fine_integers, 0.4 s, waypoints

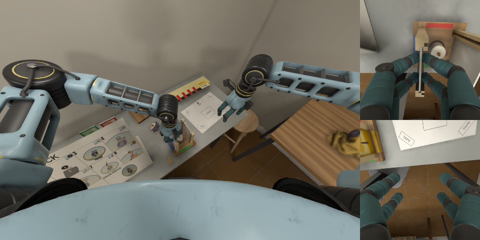R 412 -220 225, 0 0 -100, 49 -87 0, 60, tips 19 -38 131, 19 38 131, -19 38 131, -19 -38 131. L 339 40 137, -2 1 -100, 54 -84 -2, 0, tips 19 9 131, 19 -7 131, -19 -8 131, -19 8 131. Base. Head 0 60. Camera 121 -1 673, 50 0 -87, 0 -100 0
41194,-22019,22460,-30353,-7963,-23,6015,1857,-3825,13135,1857,3810,13121,-1857,3764,13129,-1857,-3790,13104,33944,4000,13689,-29997,-8796,294,0,1858,893,13054,1857,-694,13110,-1857,-753,13127,-1857,824,13128,0,0,0,-8,10489

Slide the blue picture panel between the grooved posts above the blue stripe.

41185,-22022,22475,-30361,-7965,-41,6058,1857,-3877,13111,1857,3847,13122,-1857,3844,13125,-1857,-3841,13128,34137,4159,17955,-29961,-8920,296,3571,1858,2536,13148,1857,-2599,13101,-1857,-2565,13127,-1857,2535,13128,-11,2,-1,-5,10487
